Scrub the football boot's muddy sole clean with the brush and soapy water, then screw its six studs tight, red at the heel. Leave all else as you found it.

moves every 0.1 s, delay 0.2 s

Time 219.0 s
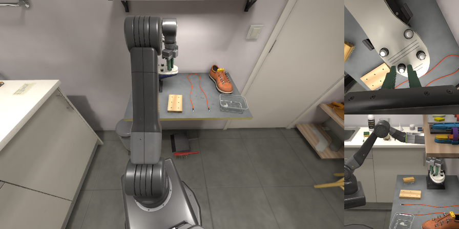C549 R499616445500600500533500594025e482540356

R500499499500446500500
R499499499500446500500
R500499499500446500500
R499499498500446500500
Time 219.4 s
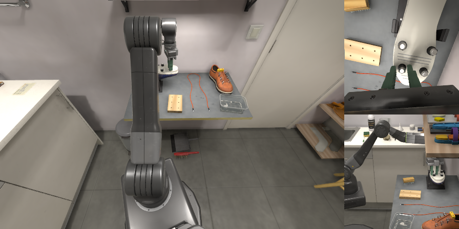C549 R499616445500600499455501589025e482540356

R500499499500458500500
R499499499500479500500
hold
hold
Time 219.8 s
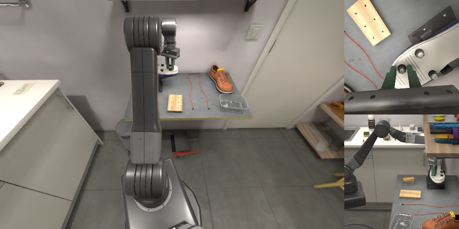C549 R499616445500600499409501541025e482540356

R500499499501500500475
hold
hold
hold
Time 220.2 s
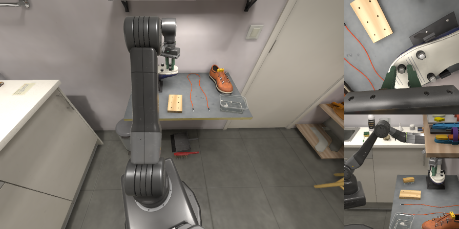C549 R499616445500600500408500540025e482540356

hold
hold
R500499498500513500500
R500499498500534500500
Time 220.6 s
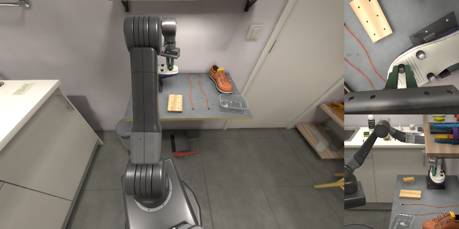C549 R499616445500600500408500540015e482540356

R500499498500548500500
R500499498500554500500
R500499498500555500500
R500499498500555500500
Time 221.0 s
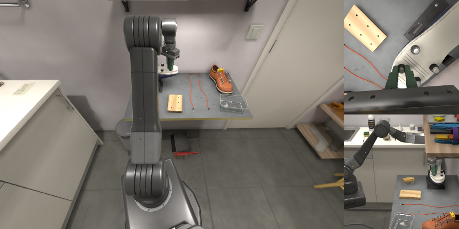C549 R499616445500600500440500580015e482539356

R500499498500554500500
R500499498500554500500
R500499498500555500500
R500499498500555500500
